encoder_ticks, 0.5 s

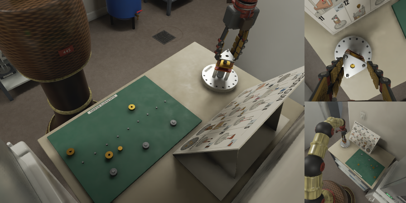R joints -34 50 23 55 0 52 62, 653 422 144, -1 -1 -100, -47 -88 1, 58. Torso joints 411. Base. Camera 935 -236 666, -45 44 -78, 68 73 2
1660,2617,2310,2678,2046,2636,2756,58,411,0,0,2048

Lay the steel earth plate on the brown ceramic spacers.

1660,2624,2312,2675,2047,2630,2756,73,411,0,0,2048
